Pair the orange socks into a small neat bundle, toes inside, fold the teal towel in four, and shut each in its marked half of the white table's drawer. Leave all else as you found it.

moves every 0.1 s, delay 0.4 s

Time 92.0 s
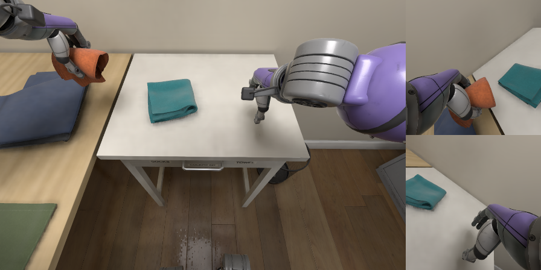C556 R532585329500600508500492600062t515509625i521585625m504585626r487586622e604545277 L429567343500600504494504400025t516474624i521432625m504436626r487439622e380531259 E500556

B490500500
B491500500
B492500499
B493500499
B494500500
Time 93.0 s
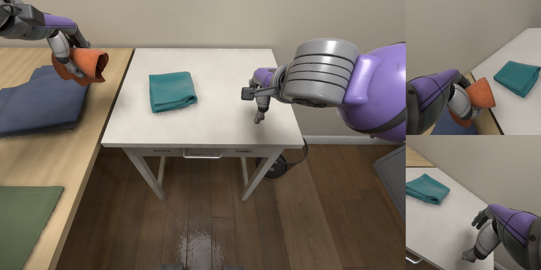C556 R532585329500600508500492600062t515509625i521585625m504585626r487586622e604545277 L429566343500600504494504400025t516474624i521432625m504436626r487439622e380531259 E500556

B496500500
B495501500
B494501500
B492500500
B491500500
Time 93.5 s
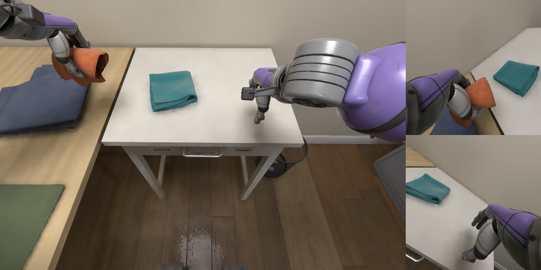C556 R532585329500600508500492600062t515509625i521585625m504585626r487586622e604545277 L429567343500600504494504400025t516474624i521432625m504436626r487439622e380531259 E500556

B490500500
B490500500
B490500500
B490500500
B490500500
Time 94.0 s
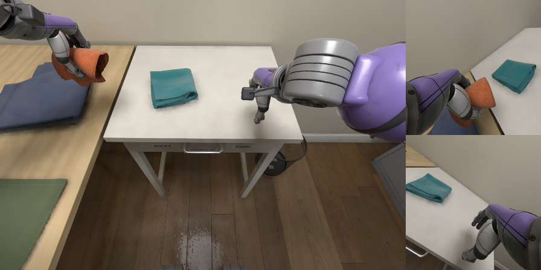C556 R532585329500600508500492600062t515509625i521585625m504585626r487586622e604545277 L429566343500600504494504400025t516474624i521432625m504436626r487439622e380531259 E500556

B490500500
B491500499
B492500499
B493500500
B495500500
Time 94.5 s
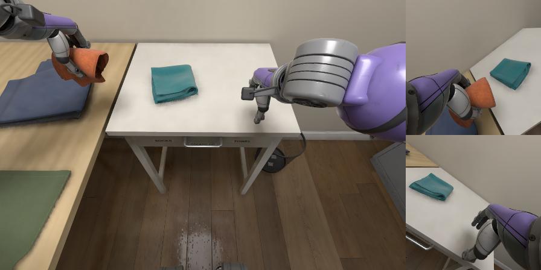C556 R532585329500600508500492600062t515509625i521585625m504585626r487586622e604545276 L429566343500600504494504400025t516474624i521432625m504436626r487439622e380531259 E500556

B496500500
hold
hold
B499500500
B497500500
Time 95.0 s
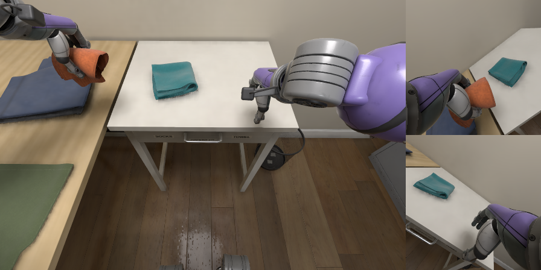C556 R532585329500600509500491600062t515509625i521585625m504585626r487586622e604545277 L429566343500600504494504400025t516474624i521432625m504436626r487439622e380531259 E500556

B496500500
B495500500
B493500500
B492500500
B491500500
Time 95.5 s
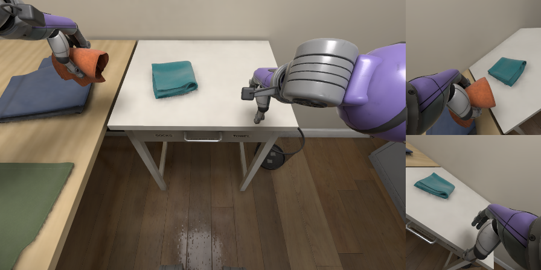C556 R532585329500600508500492600062t515509625i521585625m504585626r487586622e604545277 L429567343500600504494504400025t516474624i521432625m504436626r487439622e380531259 E500556

B490500500
B490500500
B490500500
B490501500
B490501500
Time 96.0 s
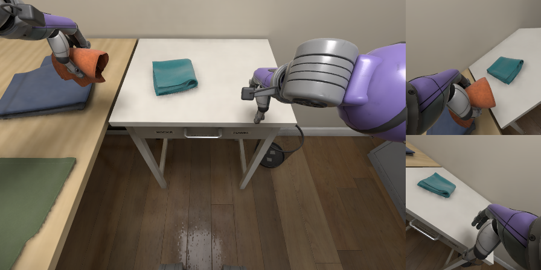C556 R532585329500600508500492600062t515509625i521585625m504585626r487586622e604545277 L429566343500600504494504400025t516474624i521432625m504436626r487439622e380531259 E500556

B491500499
B492500499
B493500500
B494500500
B495500500
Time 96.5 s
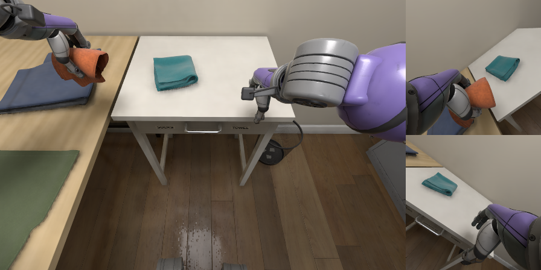C556 R532585329500600508500492600062t515509625i521585625m504585626r487586622e604545277 L429566343500600504494504400025t516474624i521432625m504436626r487439622e380531259 E500556

hold
B499500500
hold
hold
hold
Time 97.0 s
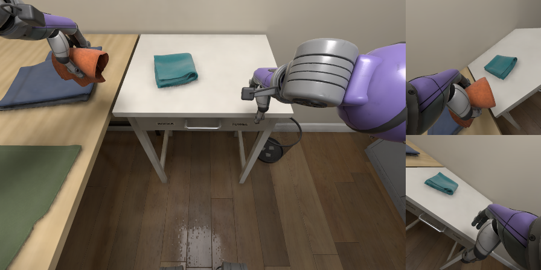C556 R532585329500600508500492600062t515509625i521585625m504585626r487586622e604545277 L429566343500600504494504400025t516474624i521432625m504436626r487439622e380531259 E500556

hold
R496510498508500500500t500505500i500494500m500494500r500495500
R492520496515500500500t500511500i500489500m500489500r500489500
R490525495518500500500t500511500i500488500m500488500r500488500
R489524495518500500500t500510500i500495500m500494500r500494500
R489524495518500500500t500503500i500495500m500495500r500495500
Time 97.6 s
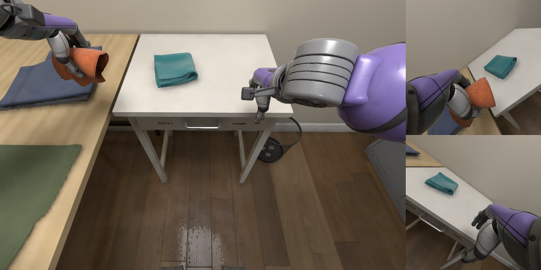C556 R532585329500600508500492600062t515509625i521585625m504585626r487586622e604545277 L429566343500600504494504400025t516474624i521432625m504436626r487439622e380531259 E500556

R490524495519500500500i500499500m500499500e491526493
R490524495518500500500t500505498i500495499m500497499
R490524496518500500500t500502500i500499500m500499500
R490524496518500500500t500505499i500498500m500498500
R489525496519500500500t500508498i500496499m500497499
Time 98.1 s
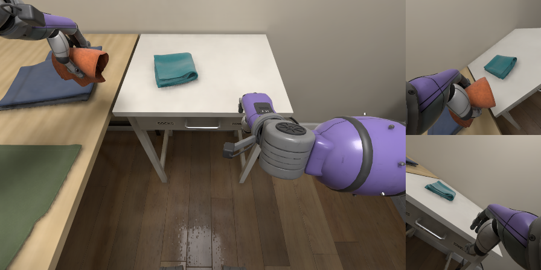C556 R526598328500591542500458591036t515521625i521572625m504572626r488573622e602558273 L429566343500600504494504400025t516474624i521432625m504436626r487439622e380531259 E500556

R487525498519500500500t500499500i500501500m501500500e479525495
R484526500518500500500m500501500e474524498
R479528505518500500500i500503501e466526500
R473531511518500500500e457527502
R469531516518500500500e449526503
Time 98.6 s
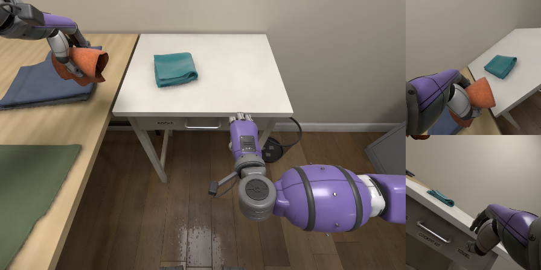C556 R520610327500572570500430572024t515529623i521567625m504569625r488571622e595572269 L429566343500600504494504400025t516474624i521432625m504436626r487439622e380531259 E500556

R468530520516500500500e443523502
R477522526510500500500e455512504
R487512531
R494505530
R498502524
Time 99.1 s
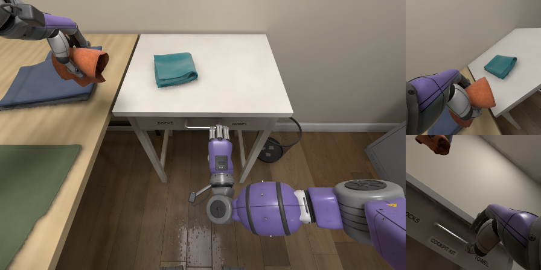C556 R508623332500547588500412547032t515524624i521571626m504570625r488571622e574587269 L429566343500600504494504400025t516474624i521432625m504436626r487439622e380531259 E500556

R500501513
hold
R501499504m500503501
Rm500504501
R501499504
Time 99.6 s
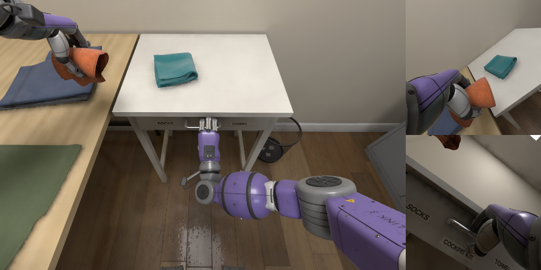C556 R501630346500538592500408538031t515524624i521571626m504568625r488571622e557590272 L429566343500600504494504400025t516474624i521432625m504436626r487439622e380531259 E500556

Rt500505500i500494500m500496500r500494500
Rm500495500
Ri500494500m500495500r500494500
Rt500504500i500494500m500495500r500494500
Rt500504500i500494500m500495500r500494500
Ri500494500m500495500r500494500
Rt500504500i500494500m500495500r500494500
